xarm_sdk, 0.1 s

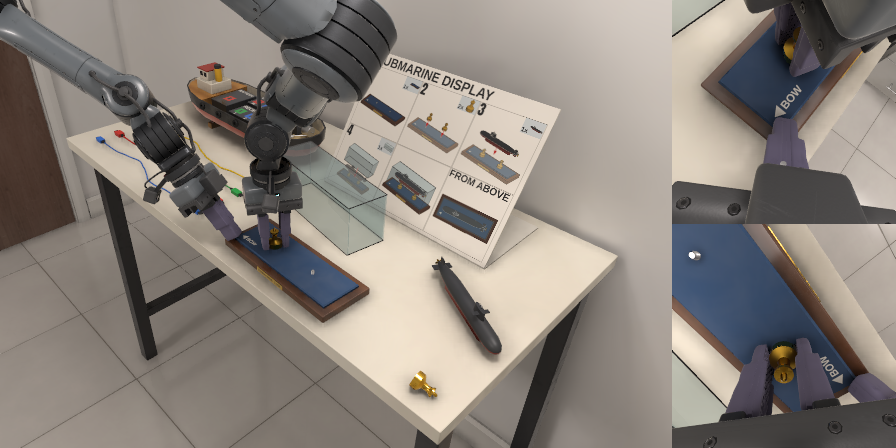R 329 -297 37, 0 0 -100, -65 76 0, 25. L 317 -211 34, 8 -57 -82, -99 -14 0, 0. Base. Camera -362 -735 636, 75 34 -57, 43 -90 2
right.set_servo_cartesian([329.5, -296.5, 37.0, -179.8, -0.1, -139.3])
right.set_gripper_position(225)
left.set_servo_cartesian([317.3, -211.0, 33.8, 179.9, -35.3, -81.7])
left.set_gripper_position(0)
base.move(0.0, 0.0, 0.0)

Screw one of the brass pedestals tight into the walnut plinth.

right.set_servo_cartesian([329.7, -297.0, 37.1, -180.1, 0.0, -166.6])
right.set_gripper_position(1)
left.set_servo_cartesian([317.4, -211.6, 27.9, 180.0, -35.2, -81.7])
base.move(-0.1, -0.1, 0.0)
